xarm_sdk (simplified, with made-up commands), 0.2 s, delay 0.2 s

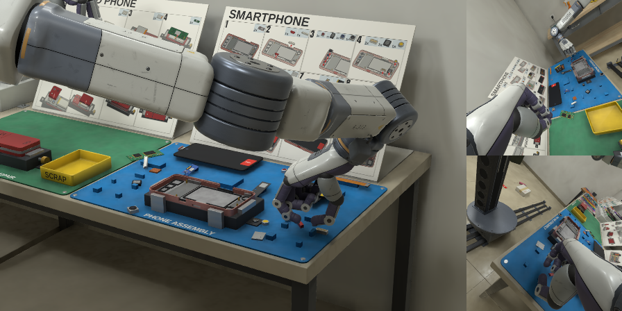R 421 -552 19, 0 3 -100, -1 100 3, 6, tips 18 32 106, 18 62 108, 6 43 74, -10 40 66, -22 39 59. L 664 -38 228, -5 -20 -98, -3 98 -20, 0, tips 14 -39 123, 21 -48 125, 4 -49 124, -12 -51 122, -28 -53 110. Base. Camera -652 -806 561, 88 31 -36, 32 -95 -1
right.set_servo_cartesian([421.3, -552.4, 19.2, 178.1, -0.2, -179.3])
right.set_gripper_position(50)
right.move_thumb(17.6, 31.9, 106.5)
right.move_index(17.8, 61.9, 108.2)
right.move_middle(6.3, 43.2, 74.2)
right.move_ring(-9.8, 40.1, 65.8)
right.move_little(-21.6, 39.0, 59.4)
left.set_servo_cartesian([663.6, -38.0, 227.8, -168.5, -3.0, -179.0])
left.set_gripper_position(0)
left.move_thumb(13.7, -38.9, 123.5)
left.move_index(21.4, -48.0, 124.8)
left.move_middle(4.2, -49.0, 124.3)
left.move_ring(-12.4, -50.9, 121.8)
left.move_little(-27.9, -52.5, 109.6)
base.move(0.0, 0.0, 0.0)

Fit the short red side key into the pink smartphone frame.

right.set_servo_cartesian([458.5, -534.9, 18.4, 174.9, -0.1, -164.7])
right.set_gripper_position(59)
right.move_thumb(17.6, 31.5, 106.5)
right.move_index(17.6, 62.3, 108.3)
right.move_middle(6.3, 43.3, 73.8)
right.move_ring(-9.8, 40.2, 65.4)
right.move_little(-21.4, 39.1, 59.1)
left.set_servo_cartesian([664.3, -37.8, 227.4, -168.5, -3.1, -179.0])
left.move_thumb(14.1, -42.4, 122.3)
left.move_index(22.1, -50.2, 124.8)
left.move_middle(4.2, -48.7, 124.2)
left.move_ring(-12.4, -50.8, 121.8)
left.move_little(-27.8, -52.5, 109.6)
base.move(0.0, 0.3, 0.0)
